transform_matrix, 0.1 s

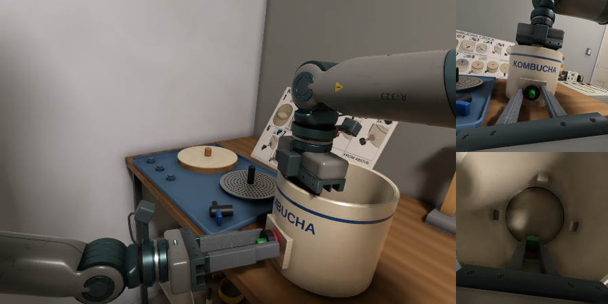R 535 33 63, -2 0 -100, -42 -91 0, 29. L 482 57 54, 91 -42 1, -41 -86 30, 51. Base. Camera 174 -165 355, 64 68 -35, 74 -67 6
right matrix: 0.908 -0.419 -0.017 0.535 -0.419 -0.908 0.003 0.033 -0.016 0.004 -1.000 0.063; gripper: 0.029
left matrix: 0.114 -0.406 0.907 0.482 0.275 -0.864 -0.421 0.057 0.955 0.298 0.013 0.054; gripper: 0.051
base: 0.000 0.000 0.000

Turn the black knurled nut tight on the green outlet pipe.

right matrix: 0.908 -0.419 -0.017 0.535 -0.419 -0.908 0.004 0.034 -0.017 0.004 -1.000 0.064; gripper: 0.019
left matrix: 0.336 -0.254 0.907 0.483 0.740 -0.524 -0.421 0.058 0.582 0.813 0.012 0.053
